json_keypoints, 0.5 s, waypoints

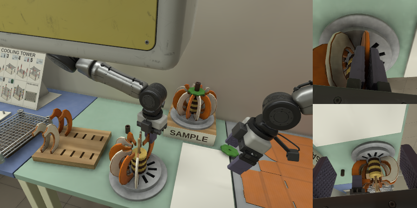R 181 -313 196, 0 34 -94, -100 0 0, 94. L 258 -46 118, 0 0 -100, -27 -96 0, 6. Base. Camera -245 -170 577, 84 19 -52, 25 -97 6
{"right": {"points": [180.5, -353.3, 308.6, 237.8, -312.7, 195.9, 124.1, -312.3, 195.6]}, "left": {"points": [258.3, -45.6, 238.5, 254.5, -58.5, 118.5, 261.6, -33.3, 118.4]}, "base": [0.0, 0.0, 0.000]}

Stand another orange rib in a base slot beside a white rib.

{"right": {"points": [180.4, -353.0, 308.4, 237.7, -312.4, 195.7, 124.0, -312.0, 195.4]}, "left": {"points": [258.0, -45.9, 236.8, 252.4, -65.7, 116.8, 263.7, -26.1, 116.8]}}
